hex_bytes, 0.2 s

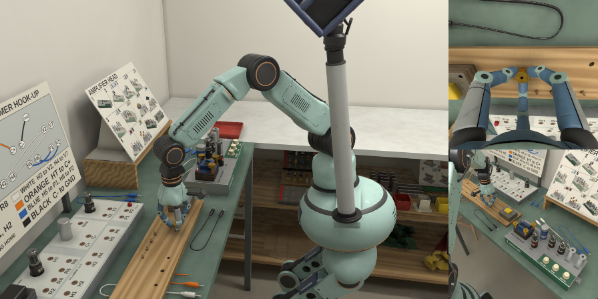R -159 763 1096, 1 100 3, -66 3 -75, 18, tips 0 -19 146, 14 7 146, -14 8 146. Base. Camera 1668, -1 42 91, 100 1 0

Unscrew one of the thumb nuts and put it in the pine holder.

7FE8077FF800800800FA9800800800800800800800800800800800800
